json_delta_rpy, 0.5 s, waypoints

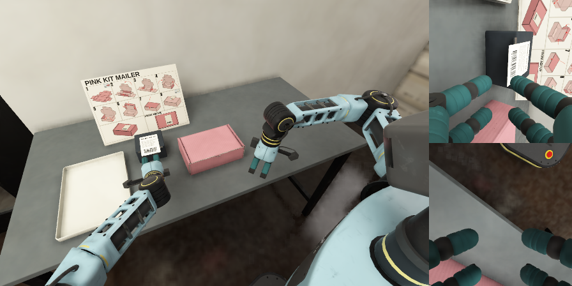R 387 -153 134, 3 11 -99, -44 89 9, 33, tips 19 -25 109, 19 25 110, -19 25 109, -19 -25 109. L 650 117 116, 82 -27 -50, 48 -15 87, 17, tips 19 17 131, 19 -16 131, -19 -16 131, -19 16 131. Base. Camera 138 239 701, 56 -44 -70, -62 -78 0

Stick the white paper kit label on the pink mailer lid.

{"right": {"position": {"x": 123.6, "y": -32.2, "z": 2.7}, "rotation": {"roll": -11.9, "pitch": -10.7, "yaw": 34.1}, "thumb": {"thumb_x": 0.0, "thumb_y": -0.4, "thumb_z": 0.0}, "index": {"index_x": 0.0, "index_y": 0.3, "index_z": -0.5}, "middle": {"middle_x": 0.0, "middle_y": 0.1, "middle_z": 0.2}, "ring": {"ring_x": 0.0, "ring_y": -0.2, "ring_z": 0.1}}, "left": {"position": {"x": 82.8, "y": -22.6, "z": -37.3}, "rotation": {"roll": 0.1, "pitch": -0.1, "yaw": -1.3}, "grip": 0.16, "thumb": {"thumb_x": 0.0, "thumb_y": 0.1, "thumb_z": 0.8}, "index": {"index_x": 0.0, "index_y": -0.6, "index_z": 0.0}, "middle": {"middle_x": 0.0, "middle_y": -0.6, "middle_z": 0.0}, "ring": {"ring_x": 0.0, "ring_y": 0.9, "ring_z": 0.0}}, "base": {"forward": 0.1, "left": -0.1, "turn_left": 0.0}}
